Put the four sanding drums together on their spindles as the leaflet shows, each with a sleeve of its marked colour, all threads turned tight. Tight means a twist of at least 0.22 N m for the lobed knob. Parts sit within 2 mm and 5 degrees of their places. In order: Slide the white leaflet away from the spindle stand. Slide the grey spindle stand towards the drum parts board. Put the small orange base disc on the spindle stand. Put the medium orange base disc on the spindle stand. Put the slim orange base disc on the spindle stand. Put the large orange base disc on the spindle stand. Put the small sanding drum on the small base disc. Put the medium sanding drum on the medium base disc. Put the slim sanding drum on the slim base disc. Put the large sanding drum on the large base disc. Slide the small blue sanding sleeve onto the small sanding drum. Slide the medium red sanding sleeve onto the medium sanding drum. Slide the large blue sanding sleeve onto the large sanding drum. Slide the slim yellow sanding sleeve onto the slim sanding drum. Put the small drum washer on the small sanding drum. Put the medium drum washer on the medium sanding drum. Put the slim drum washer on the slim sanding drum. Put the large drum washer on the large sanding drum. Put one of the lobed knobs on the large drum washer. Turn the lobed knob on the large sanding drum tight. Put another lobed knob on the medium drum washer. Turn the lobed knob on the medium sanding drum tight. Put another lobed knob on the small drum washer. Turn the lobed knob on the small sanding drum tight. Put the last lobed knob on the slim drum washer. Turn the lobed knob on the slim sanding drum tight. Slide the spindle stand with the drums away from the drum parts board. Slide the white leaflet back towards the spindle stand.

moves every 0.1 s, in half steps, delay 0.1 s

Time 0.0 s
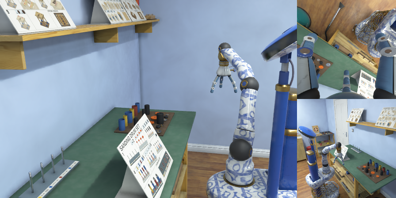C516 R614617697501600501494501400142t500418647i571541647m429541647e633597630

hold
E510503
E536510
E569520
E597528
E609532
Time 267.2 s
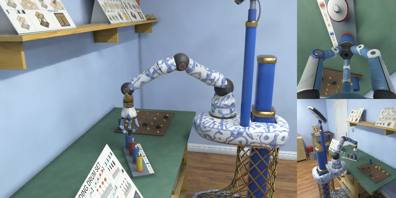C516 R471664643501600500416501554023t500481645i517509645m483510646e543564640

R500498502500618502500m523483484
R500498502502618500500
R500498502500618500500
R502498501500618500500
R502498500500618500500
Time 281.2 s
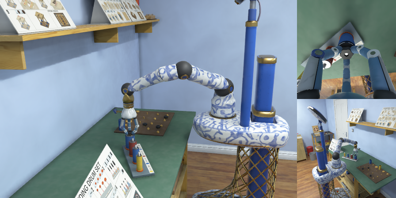C516 R471665643501600500581499559023t500480646i517510645m483510646e545573627

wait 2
R500498500t500510495i488495494m512491493
Rt500504498i496498498m504497498
R500498500500498500500t500499500i501500500m499500500
Rt500499500i501500500m499500500
Rt500498500i501501500m499501500
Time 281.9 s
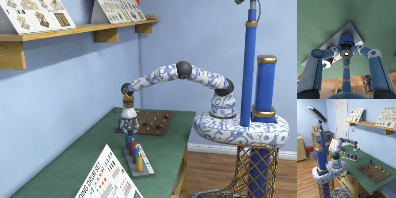C516 R471665643501600500581499559027t500478646i519511646m481511646e545573627

R502500500500496500500t500498500i502501500m498501500
R502500500500476500500t500495500i505503500m495503500
R500498500500452500500t500495500
R499498502500420500500e498490511
R500500502500396500500
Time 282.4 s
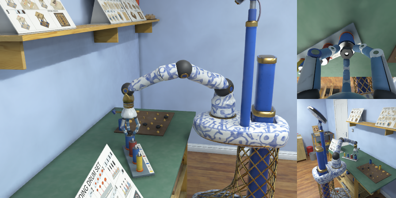C516 R471665643501600500563499578038t500473646i523513646m477513646e545572628

R500500500500384500500
R500498500500382500500
R500498500500382500500
R500500500500382500500
R500500502500384500500e495486524
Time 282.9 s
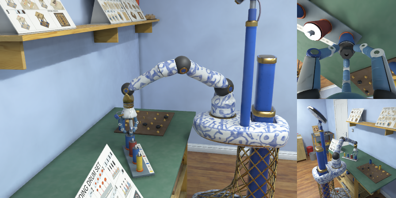C516 R471665643501600501462500593040t500472646i524514646m476514647e544567634

R500498500498384500500
R502498500500382500500
R500500502500382500500
R500500500500382498500e494494526
R500500500500382500500
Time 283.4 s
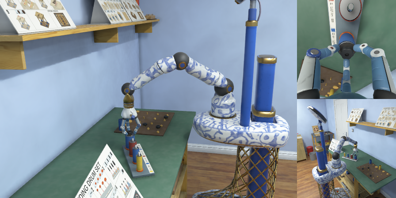C516 R471665643501600500402501521040t500472646i524514646m476514647e543563641

R500498498500382500500
R500498500500382500500
R500500502500382500500
R500500502500382500500
R500498500500384500500e495498524
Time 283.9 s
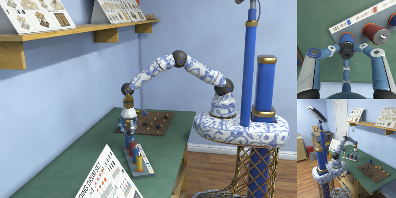C516 R471665643501600500446501416040t500472646i524514646m476514647e541561649

R500498500500384500500
R502500500500382500500
R500500500500382500500
R500500500500382500500
R500500500500386500500t500502500i499499500m502499500
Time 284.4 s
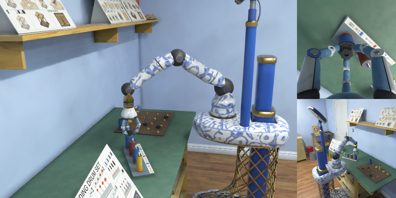C516 R471665643501600500549500413040t500472646i524514646m476514647e540561657

R500500500500406500500t500507500i494497500m507496500
R500498500500432500500i495497500m505497500
R500498500500464500500t500506498i491495497m509495496
R500500502500494500500t500501500i499500500m502499500
R502500500500522500500t500499500m501500500
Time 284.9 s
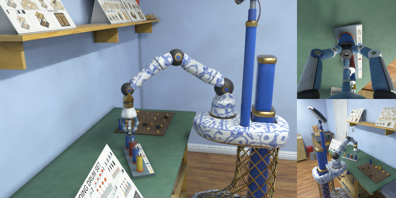C516 R471665643501600501591499459027t500479646i518510645m481511646e539561663

R502498500500548500500t500510496i489493495m513493494e505496480
R500500500500578500500t500520491i476486486m524485485
R500500500500602500500t500526486i471483479m530482478
R500498502500612500500
R500498502500614500500i472484480m528482479
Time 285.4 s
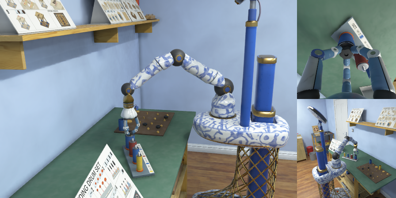C516 R471665643501600500557500418024t500480646i517510645m483510645e540561658

R500498500500612500500t500523487
R500498500500612500500m528481479
R500498500500614500500e506504466
R500498502500614500500
R500498502500614500500
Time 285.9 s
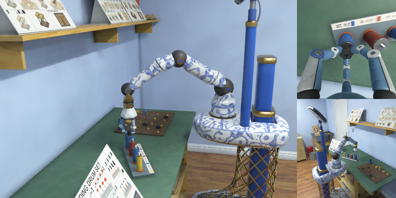C516 R471665643501600500448501414023t500480645i517510645m483510645e541561651

R500498502500612500500
R502498500500612500500
R502498501500614500500
R502498501500614498500e505510468
R502498501500612498500
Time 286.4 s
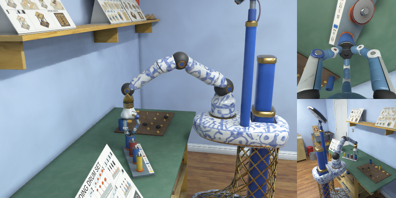C516 R471665643501600500400501502023t500481645i517510645m483511645e542563643

R502498501500612500500
R502498501500614500500
R502498501500614500500
R502498501500610500500
R502498500500590500500e506514474
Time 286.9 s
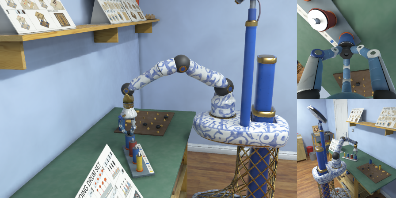C516 R471665643501600500452501587023t500480645i517510645m484510645e543566636

R502498500500564500500
R502498500500534500500
R502498500500512500500t500521489i475485483m525482482
Rt500522488i474484482m526481481
Rt500523487i472483480m527480479
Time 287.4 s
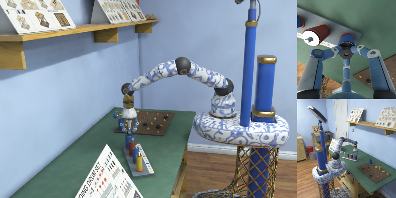C516 R471665643500600500490500600023t500480645i517510645m484510645e544568632

R502498500500502500500
R502498500500514500500
R502498500500528500500
R502498500500536500500
R502498500500538500500
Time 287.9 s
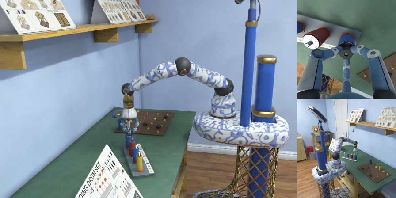C516 R471665643500600500501500600023t500480645i517510645m483510645e544569631

R502498500500538500500
R502498500500538500500
R502498500500538500500
R502498500500538500500
R502498500500538500500
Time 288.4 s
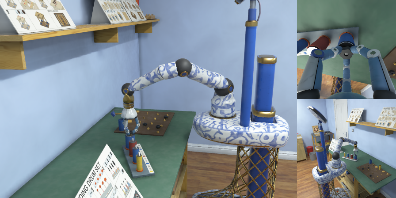C516 R471665643500600500535500594023t500480645i517509645m484510645e545570630

R502498500500538500500
R502498500500538500500
R500498500500538500500m526479480
R500498500500538500500
R500498500500538500500e501512487
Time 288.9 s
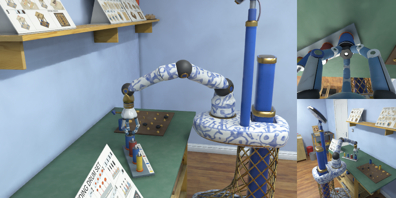C516 R471665643500600501567499574023t500480645i517509645m484510645e545571628

R500498500500538500500
R500498500500538500500
R500498500500538500500i470486480m524478480
R500498500500538500500
R500498500500528500500
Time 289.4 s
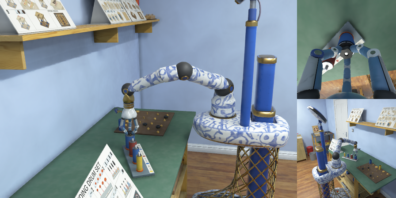C516 R471665643500600501587499550023t500480645i519507645m485511645e545574625

R500498502500520500500i469487479m523476480
R500498502500516500500
R500498502500514500500i468488480m522475481
R500498502500514500500
R500500500500498500500i468489480m521475481
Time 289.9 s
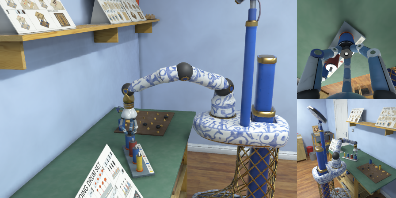C516 R471665643500600501594500533024t500479645i519507645m486511645e545574625

R500500500500492500500
hold
hold
Rt501524487i468489479m521475480
Rt500515493i480492489m516487490
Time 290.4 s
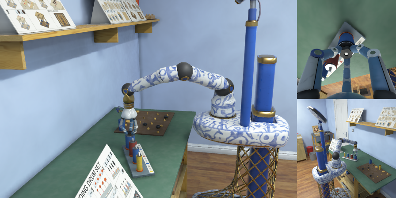C516 R471665643500600501593499536023t500479645i518508645m485510645e545574625

Rt500503499i496498499m503497499
Rt500499500i501500500m499500500
R500500500500500500500t500499500i501500500m499500500
Rt500498500i501501500m499500500
Rt500498500i501501500m498501500
R500494500t500495500i504504500m493503500
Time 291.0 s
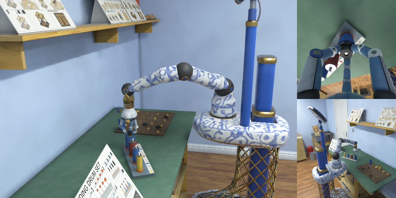C516 R471665643500600501593499536028t500477646i521509646m483512646e545574625

R500480500i504505500m492503500
R501470506m494502500
R504468517500498500500i502502501
R507472535500490500500t500499501
R513478561500474500500
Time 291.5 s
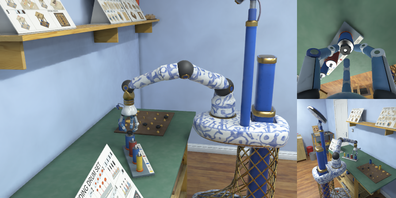C516 R471660644500600501593500536041t500472646i525514646m475515646e546571626

R515486579500454500500i500501500
R516494583500434498500m499500501
R516498581501422498500e490476546
R517502576500418500500e492478543
R516504572500416500500
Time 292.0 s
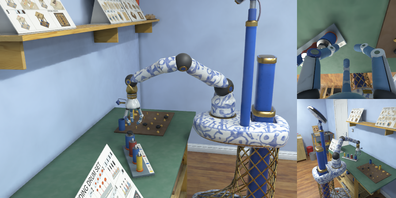C516 R475657664501600500567499575043t500471647i525515647m474515647e545563636

R513504571500416500500
R513506569500416500500
R515508570500416500500
R515508570500416500500
R513510571502416500500
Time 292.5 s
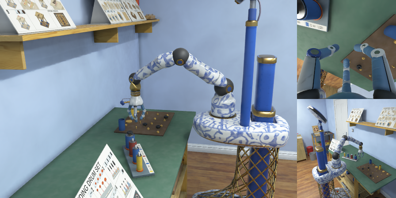C516 R479658681501600500503500600043t500471647i525515647m474515647e543558650

R513510569502416500500
R513512569500416500500
R515512568500416500500e497498554
R515514568500416500500e497500554
R515514568500416500500e498502558
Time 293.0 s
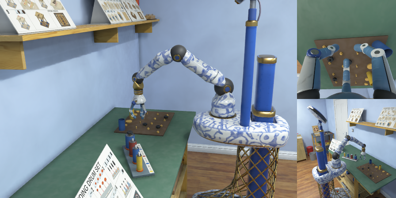C516 R482661699501600500432501573043t500471647i525515647m474515647e542556665

R513516569500416500500e500504560
R513518571500416500500e501506562
R515522577500418502500e500510566
R517528580500426502500
R516532574500444500500
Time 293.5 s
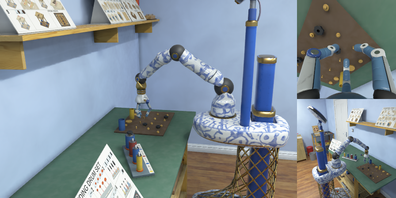C516 R487667720501600500400501497043t500471647i525515647m474515647e542558682

R511532561500466500500
R508532539500484500500
R505524521500494502500
R502512508
hold
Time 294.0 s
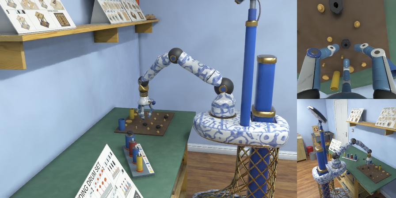C516 R490675733501600499405501468043t500471647i525515647m474515647e541563693

R500498500502500500500
hold
hold
R500514500
R500530500
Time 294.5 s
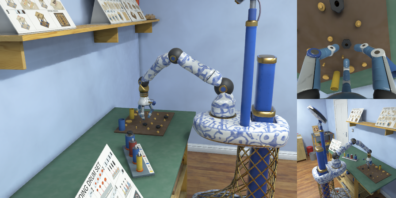C516 R490675734501600500405501467043t500471647i525515647m474515647e541563693

R500544500498498500500
R500550500
R500544500
R500530500t500504500i498498500m503498500
R500516500t500506500i493495500m505497500
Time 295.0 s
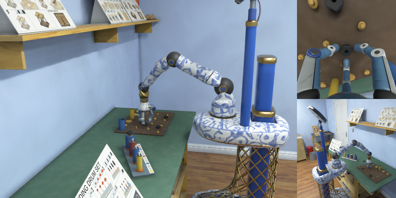C516 R490686734501600499406501467043t500471647i525515647m474515647e538570696

Rt500506500i494496500m505497500
Rt500506500m505497500
Rt500505500i496498500m505497500
Rt500504498i495497498m505497498
Rt500509496i487493494m512493494
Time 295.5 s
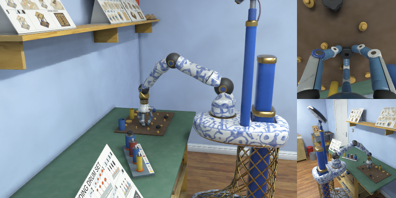C516 R490688734501600499406500467028t500479647i519511647m481511647e538571696

R500496500t500512494i484491492m515492492
R500484500t500511495i486492493m514493493
R501470498500498498500t500511495i486491493m514493493
R500460492t500511495i485491492m514492492
R497458480500496500500m515492492
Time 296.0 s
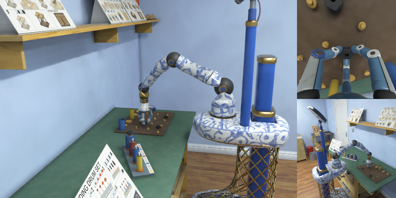C516 R490685734501600499406501466024t500481646i517510646m482510646e538569696

R495458456500488500500t500512495
R492458432500476500500i484490491m515492492
R489458414500456500500
R489460406500438500500e515462453
R491464403500426498500t500513494i483490491m516491492
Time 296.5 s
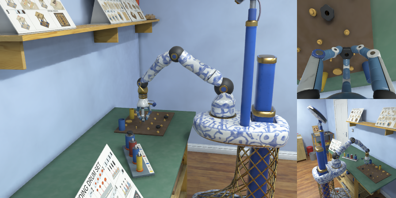C516 R488675723501600499411500454024t500481646i518510646m483510646e542559688

R491470405500420498500t500514493i482489490m517491491
R490472408500416500500
R488472410500416500500m516491491
R490474408500416498500
R490476408500416498500i481489489m517490490
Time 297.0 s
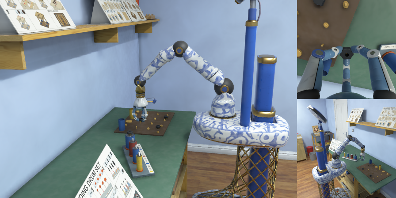C516 R485665695501600500471500404024t500481646i517510646m483510646e547551679

R490478408500416500500t500514493
R492478407500416500500
R489480406498418500500i481488488m518490490
R489480406498418500500
R490482408498416499500e496504474
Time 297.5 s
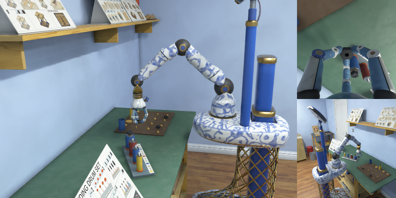C516 R482659670501600500547500412023t500481646i517510646m483510646e548549673

R489484406500416500500t500515492i480488488m519489489e493508473
R491486403500416500500t500516492e490512476
R491486403500418500500
R488488400498426500500i479487487m520489488
R489492398498436500500t500517492
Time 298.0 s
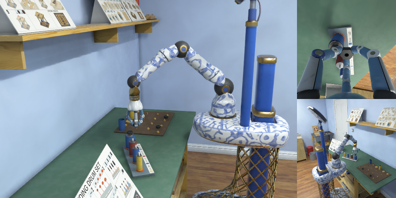C516 R480656648501600501593499463023t500481646i517510646m483510646e546551667

R490498408498454500500
R493504421500472500500
R495512444500486500500
R496516466
R499510486
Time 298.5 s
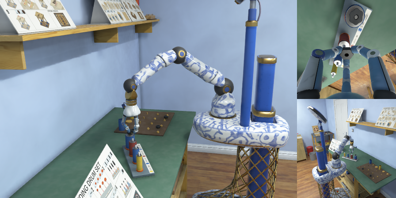C516 R477656623502600501600498508023t500481646i517510646m483510646e541558658

R499504496499500502500
R500500500
hold
hold
R500504500
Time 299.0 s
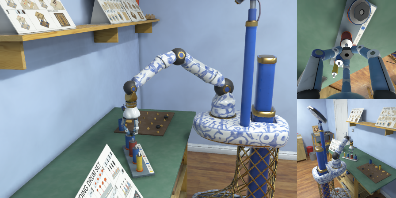C516 R476657621501600500600499508023t500481646i517510646m483510646e541559657

R500508502
R499512502
R499512502
R498510500
R500510500
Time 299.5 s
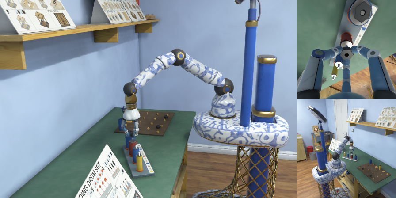C516 R476660621501600500600499508023t500481646i517510646m483510646e540560657

R500510500
R500510500t500516492i479486487m519489489
R500510500
R500512500
R500514502
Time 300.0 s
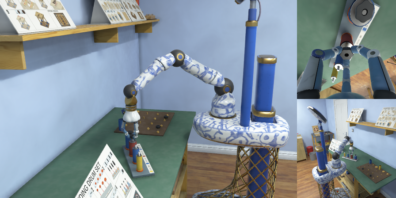C516 R476662621501600500600499508023t500481646i517509646m483509646e539562657

R500512502
R500510500
R498508500
R498498500
hold
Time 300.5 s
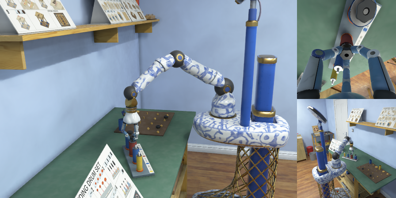C516 R476664621501600500600499508023t500481646i517510645m482510646e539563657

hold
hold
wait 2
R499500502500524500500t500517492i478486486m520488488
R497500505500550500500
R499500504500580500500
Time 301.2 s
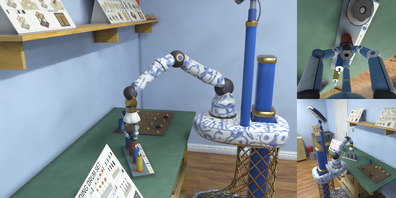C516 R476664621501600500600499502023t500481646i517509645m482510646e539562656

R499500504500602500500
R501500504500614500500
R501500504500616500500
R500500502502616500500
R500500502502616500500t500516493i479485487m520488489
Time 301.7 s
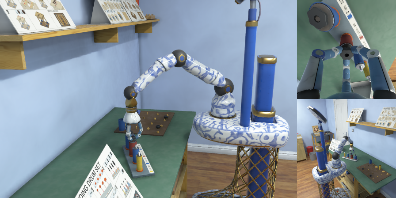C516 R477664621501600500556500417023t500481646i517510645m482510646e541561651

R502500501500616500500
R502500501500616500500e513498468
R502500501500616500500t500515492i480486487m519489489
R502502500500616500500t500514493i481487488m518489490
R502500500500616500500m517489491
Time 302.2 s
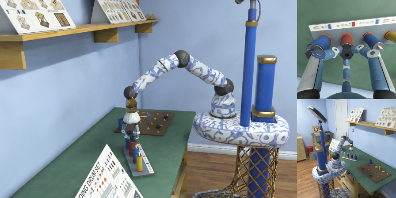C516 R477664621501600500455501411023t500481646i517510646m482510646e544561643

R502500500500616500500
R500502500500614500500
R500500500500614500500e510508467
R500500498500614500500
R500502498500614500500
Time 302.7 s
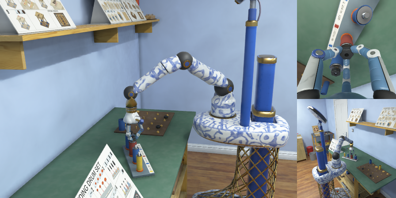C516 R477664621501600500401501486023t500481646i517509646m483510646e546562636

R500500498500614500500
R498500499500614500500
R498502499500614502500
R498500499500614502500
R498500500500614500500e511518469
